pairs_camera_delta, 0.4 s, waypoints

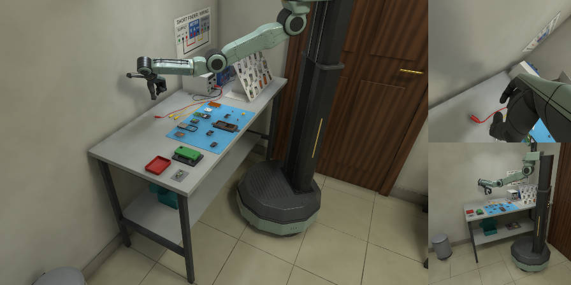R -317 -252 1605, 5 81 58, 18 -58 79, 12, tips 23 34 129, 23 79 130, 8 52 89, -13 48 79. Base. Camera 1668, -1 -81 -59

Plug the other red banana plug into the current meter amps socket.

position x=+1 y=+75 z=+55 thumb thumb_x=+0 thumb_y=+0 thumb_z=+0 index index_x=+0 index_y=+0 index_z=+0 middle middle_x=+0 middle_y=+0 middle_z=+0 ring ring_x=+0 ring_y=+0 ring_z=+0 | base forward=+0 left=+0 turn_left=+0.0
